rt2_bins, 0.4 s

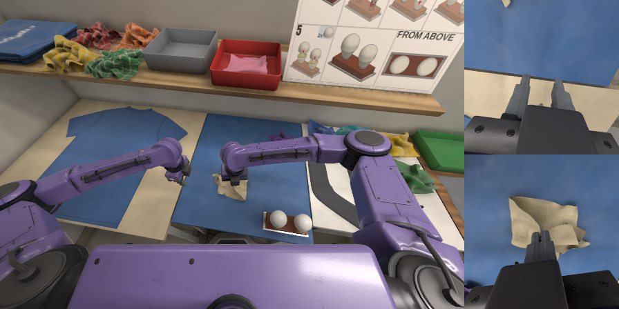R 371 -7 85, 0 0 -100, -7 100 0, 2. L 386 201 86, 0 -1 -100, -98 19 0, 34. Base. Head 0 57. Camera 120 0 695, 54 0 -84, 0 -100 0

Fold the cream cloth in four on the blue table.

0 127 115 138 128 128 79 243 128 128 128 128 128 128 161 128 128 128 128 128
